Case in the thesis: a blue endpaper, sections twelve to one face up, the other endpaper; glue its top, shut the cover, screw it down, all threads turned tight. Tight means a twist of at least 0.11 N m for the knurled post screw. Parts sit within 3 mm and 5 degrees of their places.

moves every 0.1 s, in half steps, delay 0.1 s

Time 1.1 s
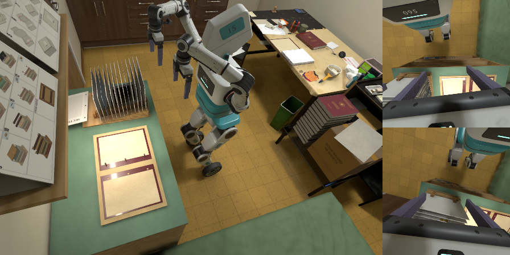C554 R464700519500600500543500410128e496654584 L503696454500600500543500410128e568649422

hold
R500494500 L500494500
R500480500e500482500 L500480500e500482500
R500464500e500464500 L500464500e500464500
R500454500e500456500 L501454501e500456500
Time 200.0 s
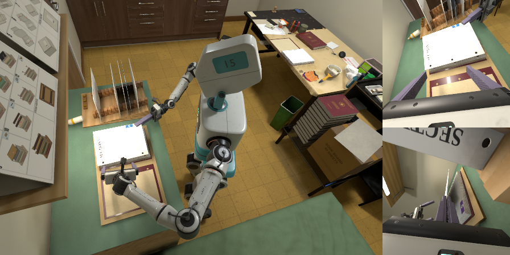C554 R440767440428506431497599512002e527734544 L430759368471572563595515527127e515698289

hold
R501498496497500503500
hold
R500500497
hold
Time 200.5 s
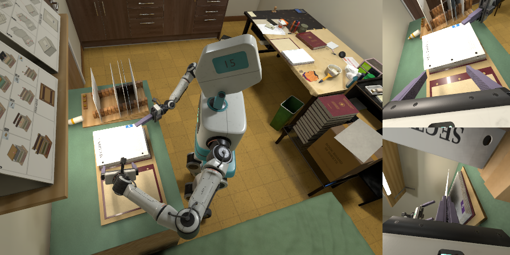C554 R440767439428505431496599512002e527735544 L430759368471572563595515527127e515698289

hold
R510504504
R517508505
R513504504
R504498501
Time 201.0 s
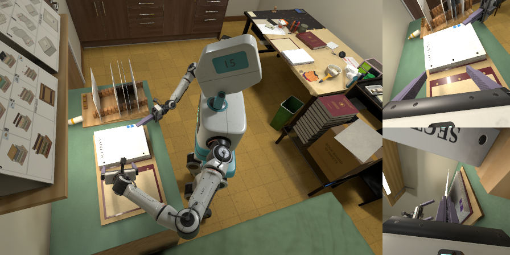C554 R442768440428505431496599512002e528735544 L430759368471572564595515527127e515698289

R500498500
hold
hold
R501502499497502500500
R501506499496502499500
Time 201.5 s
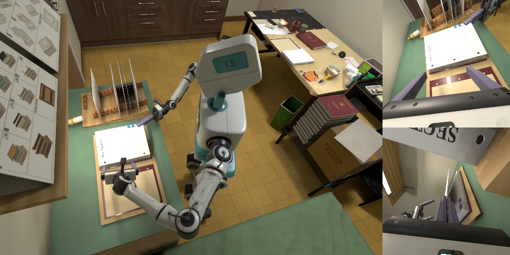C554 R442768440428505431496599512002e528735545 L430759368471572563595515527127e515698289

R501508499
R501508499
R500506500
R499504501
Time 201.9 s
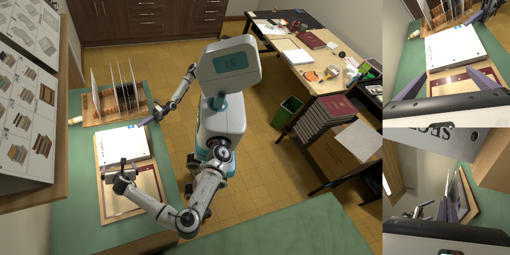C554 R442770440427504432496599510002e528736544 L430759368471572563595515527127e515698289

hold
R499500499
hold
R501500499
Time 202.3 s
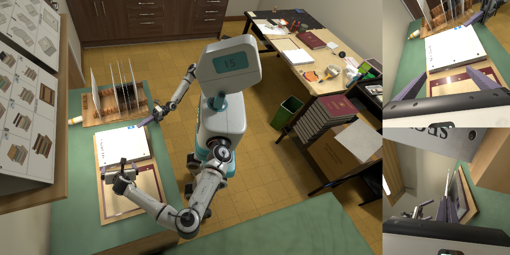C554 R442771440427505431497599510002e528736544 L430759368471572563595515527127e515698289

R503500500
R501500501
R500502500
R500504500501500501500
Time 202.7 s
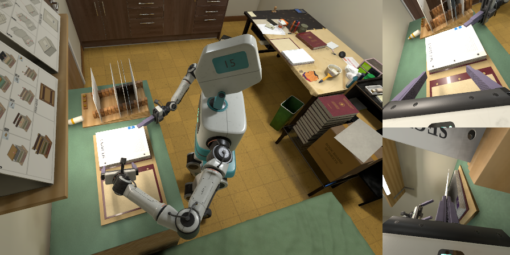C554 R442771440427505432497599510002e528736544 L430759368471572563595515527127e515698289

R500502500
hold
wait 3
R499500501
hold
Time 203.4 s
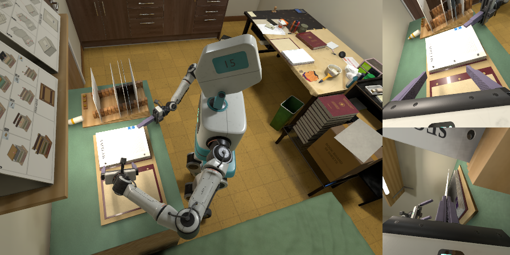C554 R442771440427505432497599511002e528736544 L430759368471572563595515527127e515698289

hold
hold
R500500500503502503500
R500500500506500503535
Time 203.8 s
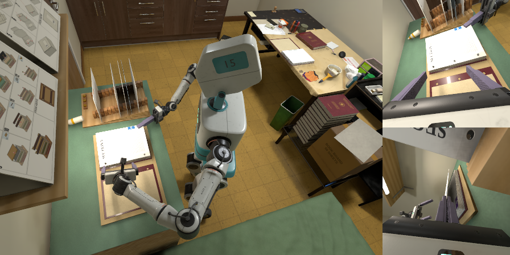C554 R442772440427505432496599512002e528736544 L430759368471572564595515527127e515698289

hold
hold
hold
hold
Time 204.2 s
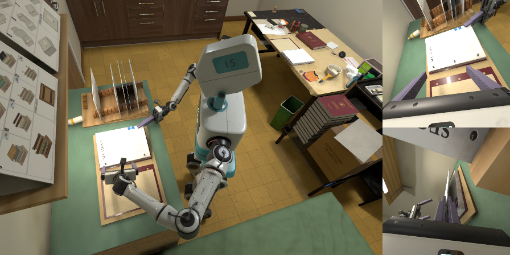C554 R442772440427506432495599514017e528736544 L430759368471572564595515527127e515698289

hold
hold
hold
R511500514 L500490523501500499492
R523500528 L500480551503498497500
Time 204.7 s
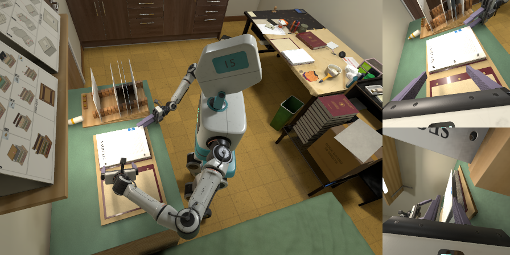C554 R443772440427506432495599514037e528736544 L430759368471572564595514527127e515698289

R529500534 L499470575503498497500
R530498532 L498464588503496497500
R530494535 L495462593503496497492
R530482535501500501493 L495462593504498499500e452468537
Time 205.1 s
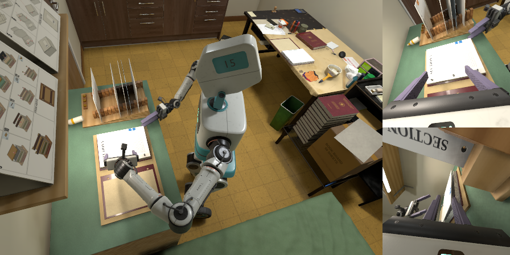C554 R449771447427506432495599514037e534732548 L430752385471571564595511529112e508695293

R511452517513494504500 L494462595507498499492e454466541
R493422493527486507500 L494464595508498500500
R496406476531478508500e503444514 L490464593510498501492
R511404469531472511500e499446510 L490462593510498501500
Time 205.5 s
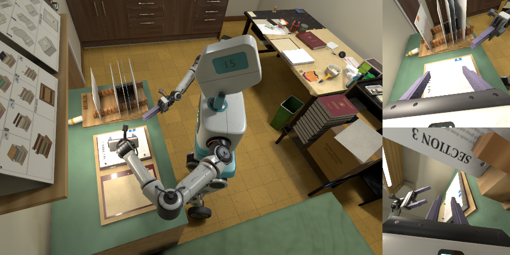C554 R450759449432513428491596526030e539723553 L429744406471568567595509531096e498688302

R528410466528468514500e506462508 L490462593511500503492
R542414466527464515500e507478504 L490464596511500503500
R549420470527462515500e506488503 L490462596514500503492
R555426475526462517500e500490500 L490462596514502503500
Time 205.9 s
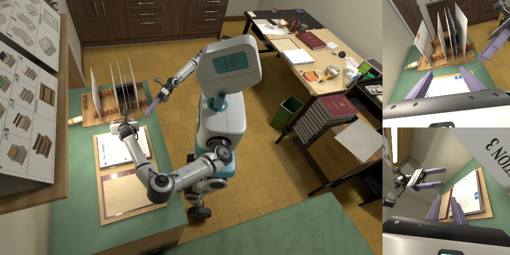C554 R457739443449524418473586543030e540714555 L427736427470562572594508532080e488683314

R558432481523460520500e494484500 L490462593517502503492
R555434487520460520500 L491462595518502501500
R554432494520460520500 L490462596520500500492
R551430502519460521500 L490460593521500501500
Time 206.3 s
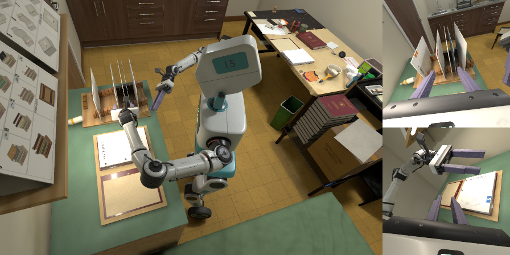C554 R469724439470534411448573545030e540710555 L425727449471552580595504532064e481682327

R548426511516460521500 L492468576518500501492
R544420518514460522500 L493476555514500500500
R538414527512462523500 L497488528507500499492
R531414534507464521500 L499494507
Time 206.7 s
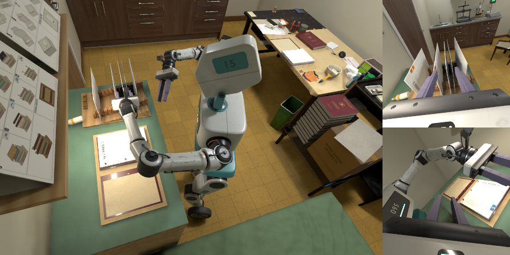C554 R480707442491543410425556535030e534708554 L424721464471543586595500532048e476684338

R522428532503472517500 L499498499501500501492
R513446527500480511500
R504472516500490506500 L500500500500500500492
L500500500
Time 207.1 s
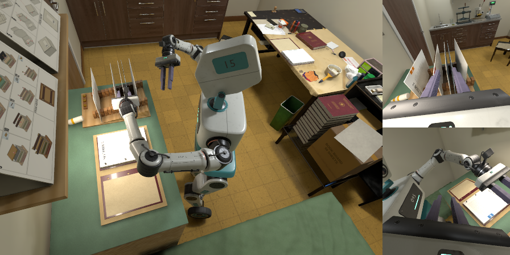C554 R484693449502545410414546521030e528706552 L424721464471542586595500532032e476685339

L500500500500500500492
R499500499
L500500500500500500492
L499504504
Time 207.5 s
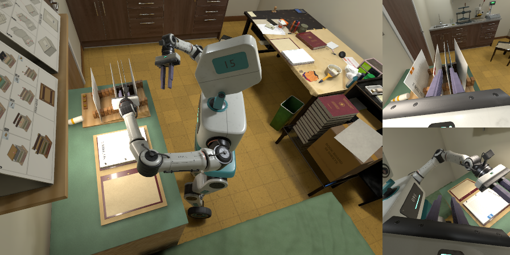C554 R484692449503545411413546520030e527706551 L424721464471542586595500532016e476685339

L496508513499500501495
L492512523
L490516530500502500500
L489518534
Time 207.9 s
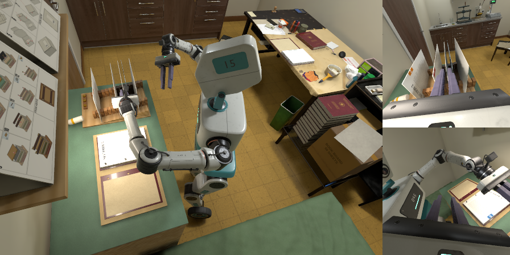C554 R484692449502545411414546520030e527706551 L423723468471542586595501531011e475685342

L488518535500500500500
L489514531
L490510524
L494506514
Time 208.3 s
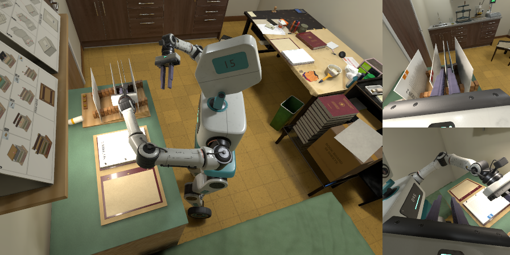C554 R484692449502545411414546521030e527706551 L420726475472543586595500531011e473689349

L499504507
hold
hold
L499498499500500500496
hold
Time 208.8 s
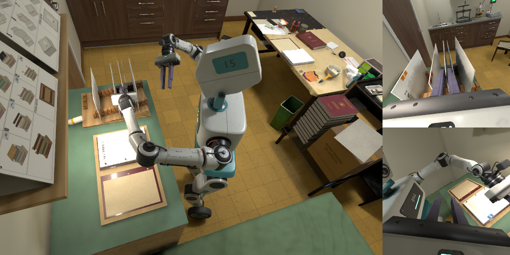C554 R484692449503545411414546520030e527706551 L420727476472542586595500531011e473690352

hold
L500500500500500500497
hold
hold
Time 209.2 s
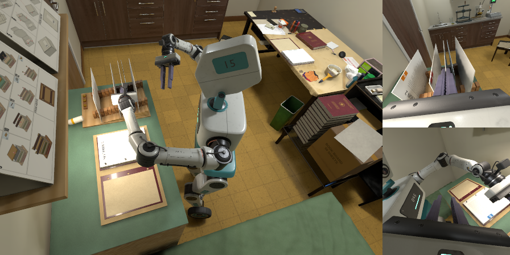C554 R484692449503545411414546520030e527706551 L420727476472542586595500531002e473690351

L500482500504500501500
L500460500507500504500
L500438500510500504500
L501428499513500504500
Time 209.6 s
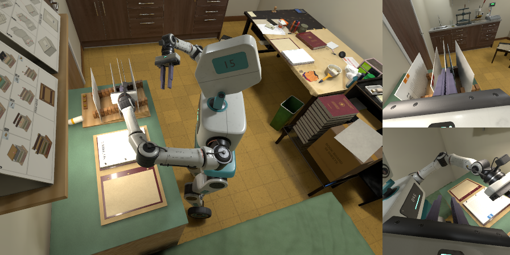C554 R484692449503545411414546520030e527706551 L420721476471539587595500531002e473689351

L507424482514500506500
L514424457513500504500
R501500499 L523430433511500503500
L530440418513500504500
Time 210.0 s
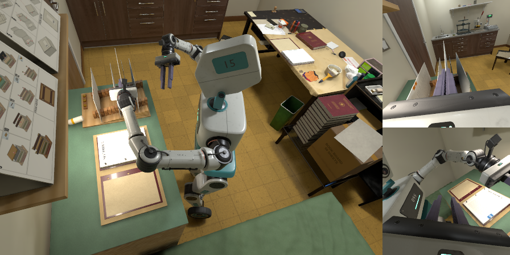C554 R484692449503545411414546520030e527706551 L422705470470531590595500531002e475686343

L532446411516500507500
L532450408518502507500
L533454406523502508500
L533454404526500508500
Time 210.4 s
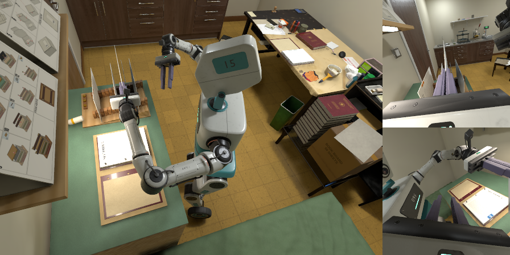C554 R484692449503545410414546520030e527706552 L428693450469518593595501531002e482687323

L533454404528500508500
L533456404527500510500
L530458404516502501500
L529460405501502493500
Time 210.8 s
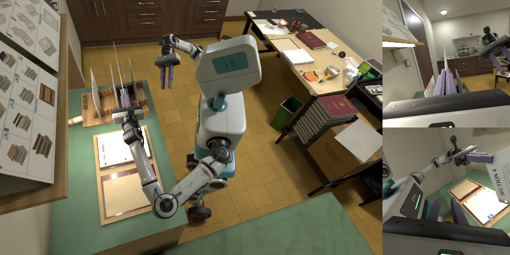C554 R484692449503545411414546520030e527706552 L435684428468499595595500532002e493703304

L532464405489502483500
L537474405480504475500
L546488405477506469500e555464467
L553502406480508466500e553474471
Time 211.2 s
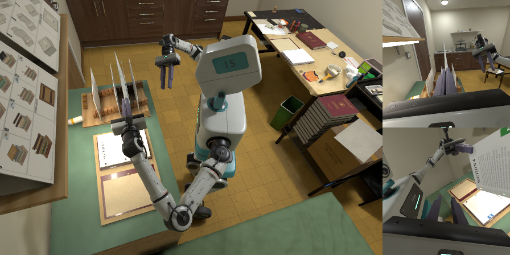C554 R484692449503545410414546520030e527706552 L443677407472515595595489530002e506700294

L564524415481514468500
L571544424481522468500
L574562441486532469500
L575574455490540473500
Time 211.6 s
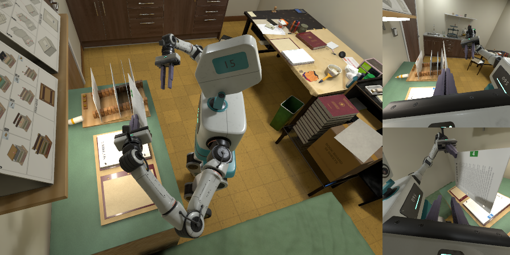C554 R484692449502545411414546521030e527706552 L457683389490534593593471520002e516697289

L570580468498546479500
L565578480505546483500
L549566490508540486500
L535548495508530491500
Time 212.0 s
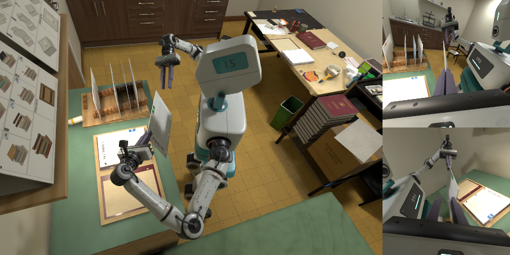C554 R484692449502545411414546521030e527706551 L472700383526534590590457490002e516702288

L518524498506516494500
L507508499
L501500499500500500500
hold
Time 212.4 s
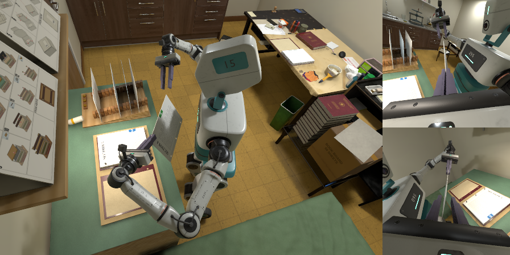C554 R484692449502545411414546521030e527706551 L475705382537530588587455480002e514705289

R500502497
R501510484
R504520467
R505526452
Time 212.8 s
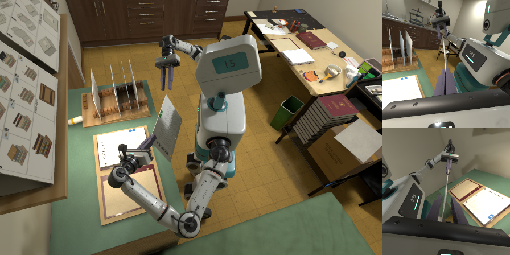C554 R484694446503545411414546520030e526706551 L475705382536531588587455480002e514705289

R502530443
R502528449 L500500500501500499500
R501520462
R501510479
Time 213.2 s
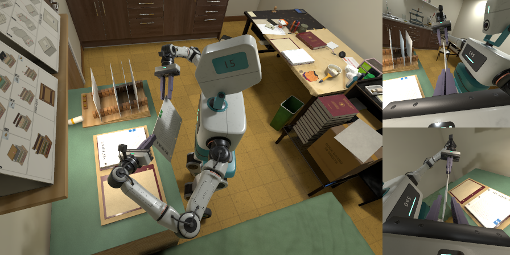C554 R485700435503545411414546520030e521708549 L475705382536531588587455480002e514705289

hold
hold
R500500503499500501492
hold
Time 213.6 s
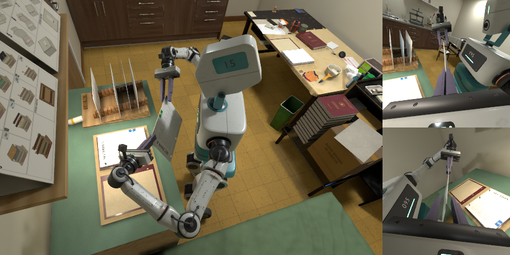C554 R485701434502545411413546520030e519708548 L475705382536530588587455480002e514705289

R500500500
hold
R500500500501500499492
hold
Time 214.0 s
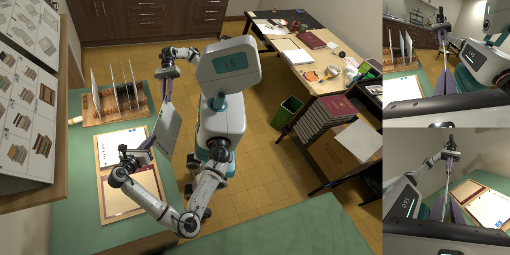C554 R485701434502544410413546520015e520708548 L475705382536530588587455480002e514705289

R500500500500500500494
hold
R500500500500500500497
hold
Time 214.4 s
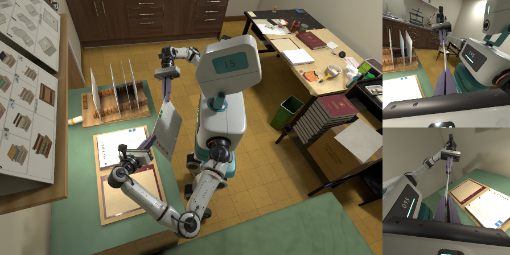C554 R485701434502544410413546520002e520708548 L475705382536530588587455480002e514705289

R500500500500500500497
hold
hold
L500498500500500500528
hold
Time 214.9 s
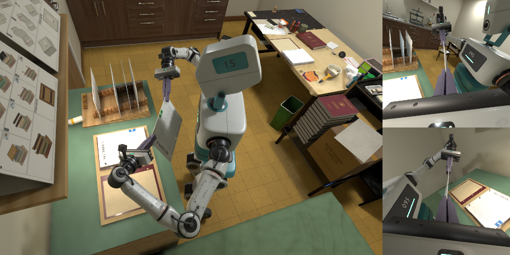C554 R485701434503544410413546520002e520708548 L475705382536530588587455480002e514705289

hold
hold
hold
hold
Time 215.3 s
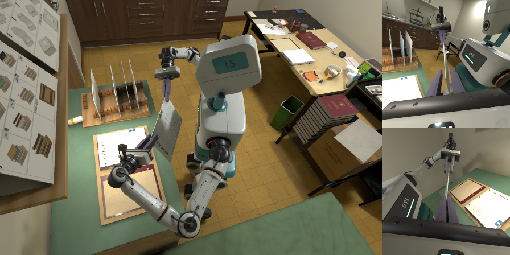C554 R485701434502545411413546521002e520708548 L475704382536531588587455480030e514705289

L496498487
L486490463e503490497
L475480439
L467472420
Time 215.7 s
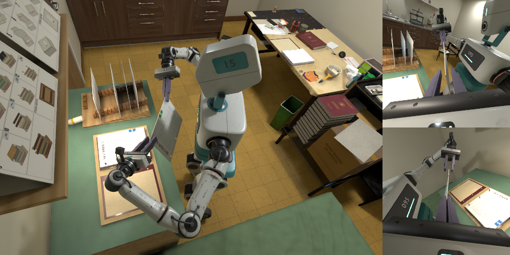C554 R485701434502545411413546521002e520708548 L473703377536530588587454480030e515704289

R496502501497504494500 L461504434494496509500
R489504506491510486500 L459560474485490521500
R482508510487516476500 L458598503478488526500
R473514516484524468500 L452606512475486529500
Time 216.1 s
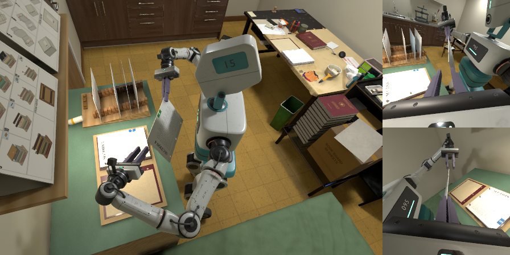C554 R483701434501541409418553523002e521709549 L464709367529540587592462487030e514704289

R469522514483528463500 L459582507480488523500
R469528514484530462500 L482538502
R469536506486532463500
R467546493486532463500 L500500500
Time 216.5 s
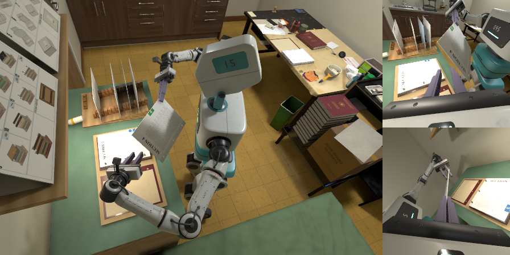C554 R477707438490530405442576530002e531711553 L458723368518552584596473496030e515705289

R464558476486530463500
R461570459484530468500
R454576458481532473500
R443580475480536480500
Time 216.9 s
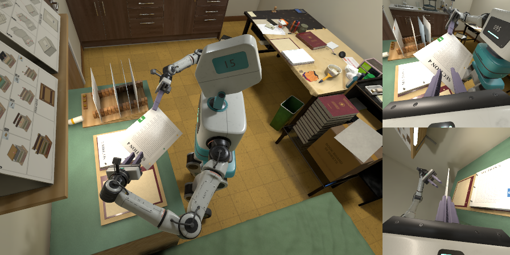C554 R468721431474523406471591531002e533714553 L458723368517552584596473497030e515705289

R439576494483536486500 L490516502496496504500
R444568509486532492500 L472548503489492511500
R448560516487528493500e479492493 L459570505486488517500
R448570525489528494500e480496495 L448582505482486521500
